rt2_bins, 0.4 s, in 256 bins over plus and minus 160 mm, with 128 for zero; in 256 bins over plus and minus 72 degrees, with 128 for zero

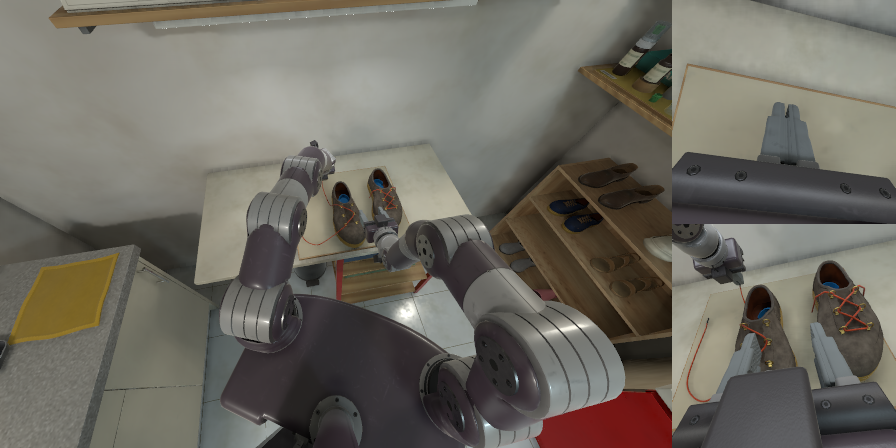R 492 76 1072, 79 49 -38, 53 -85 -1, 56. L 687 345 978, 47 30 -83, 54 -84 0, 3. Base. Camera 9 25 1748, 50 18 -84, 34 -94 0

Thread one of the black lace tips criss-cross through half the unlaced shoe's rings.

0 128 127 129 128 128 128 103 126 127 103 125 132 128 255 128 128 128
